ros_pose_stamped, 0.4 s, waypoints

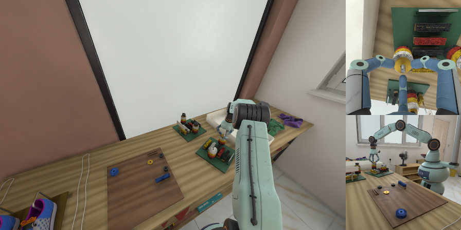R 448 -463 126, 0 1 -100, 16 99 0, 38, tips 0 -28 132, 22 13 132, -23 13 132. Base. Camera 49 171 780, 73 -36 -58, -44 -90 0
pose: {position: {x: 0.4476, y: -0.4633, z: 0.1263}, orientation: {x: -0.082, y: -0.997, z: -0.002, w: 0.003}}
gripper: {position: 0.0377}
thumb: {thumb_x: 0.0000, thumb_y: -0.0282, thumb_z: 0.1320}
index: {index_x: 0.0224, index_y: 0.0130, index_z: 0.1324}
middle: {middle_x: -0.0234, middle_y: 0.0125, middle_z: 0.1321}
base: {forward: 0.0000, left: 0.0000, turn_left: 0.000}

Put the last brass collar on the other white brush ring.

pose: {position: {x: 0.4569, y: -0.4117, z: 0.1717}, orientation: {x: -0.082, y: -0.997, z: -0.003, w: 0.003}}
gripper: {position: 0.0448}
thumb: {thumb_x: 0.0000, thumb_y: -0.0308, thumb_z: 0.1328}
index: {index_x: 0.0264, index_y: 0.0149, index_z: 0.1324}
middle: {middle_x: -0.0264, middle_y: 0.0145, middle_z: 0.1321}
base: {forward: 0.0002, left: 0.0000, turn_left: 0.000}
